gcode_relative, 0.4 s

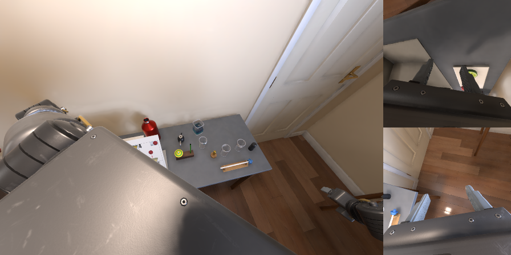R 475 -431 227, 51 -18 -84, -33 -94 0, 81. L 133 707 54, 7 -48 -88, 96 28 -8, 60. Base. Head 32 54. Camera 112 39 817, 50 30 -81, 52 -85 0

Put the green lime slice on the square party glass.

T2 G91 G1 X20.1 Y-2.2 Z11.9 A-3.5 B-2.3 C14.3 S60.0
